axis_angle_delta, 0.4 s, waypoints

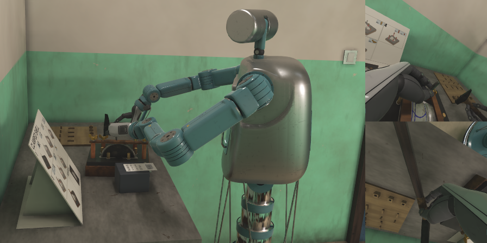R 674 -282 953, 96 14 -25, -27 20 -94, 8, tips 20 46 121, 23 72 128, 0 67 123. L 584 -21 1003, 37 -86 -36, -91 -41 3, 2, tips 16 -39 124, 23 -56 126, 4 -57 126. Base. Camera 41 1708 1535, 15 -95 -26, -98 -17 6

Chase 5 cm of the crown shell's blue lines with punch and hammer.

right position: 0.1 -0.2 -4.5; rotation: 0.67 -0.05 -0.74 0.6; gripper: 0.0; thumb: 0.2 1.1 -0.5; index: -0.2 -1.3 -0.3; middle: 0.1 -0.3 -0.1
left position: 0.0 0.0 -0.1; rotation: 0.66 0.69 -0.28 0.1; gripper: 0.0; thumb: 0.2 -2.1 -0.9; index: -0.2 1.4 -0.5; middle: 0.1 0.8 -0.4
